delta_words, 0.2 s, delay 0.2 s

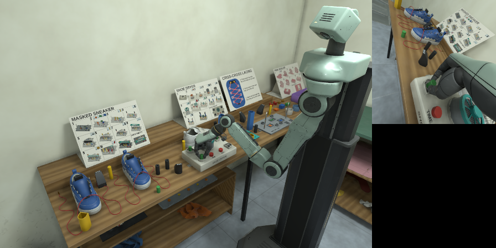R 85 861 1221, -5 100 1, -99 -5 13, 5, tips 19 40 148, 21 75 150, 8 54 76, -14 51 68. Base. Camera 952, -1 47 88, 100 1 0

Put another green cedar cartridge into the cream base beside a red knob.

R up 1 close 2t500499500i500499500m500499501r500499501 B500500500
